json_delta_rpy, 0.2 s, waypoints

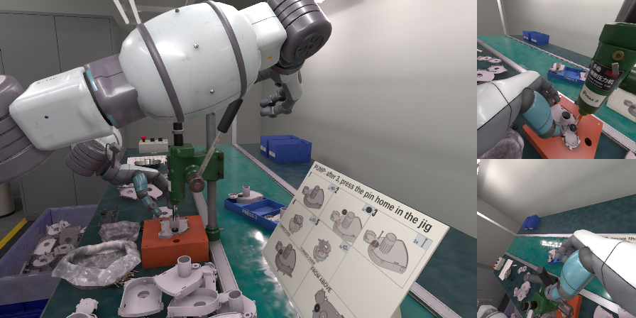R 945 -225 1202, -45 79 -42, 88 31 -36, 72, tips 21 11 153, 30 104 155, 6 104 154. L 745 -16 883, 50 -39 -78, -62 -79 0, 52, tips 21 -22 153, 34 -94 154, 9 -94 154. Base. Camera 724 -904 1231, 26 94 -23, 96 -27 1

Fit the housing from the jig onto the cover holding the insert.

{"right": {"position": {"x": 0.1, "y": 0.0, "z": -0.3}, "rotation": {"roll": -0.2, "pitch": 0.1, "yaw": 0.0}, "thumb": {"thumb_x": 0.0, "thumb_y": -0.7, "thumb_z": 0.0}, "index": {"index_x": 0.0, "index_y": 0.2, "index_z": 0.0}, "middle": {"middle_x": 0.0, "middle_y": 0.0, "middle_z": -0.1}}, "left": {"position": {"x": 9.9, "y": -6.3, "z": -14.5}, "rotation": {"roll": -0.2, "pitch": -0.2, "yaw": -0.8}, "grip": 0.35, "thumb": {"thumb_x": 0.0, "thumb_y": -4.4, "thumb_z": 0.0}, "index": {"index_x": 0.0, "index_y": 4.9, "index_z": 0.0}, "middle": {"middle_x": 0.0, "middle_y": 4.9, "middle_z": 0.0}}, "base": {"forward": 0.1, "left": -0.3, "turn_left": -0.1}}
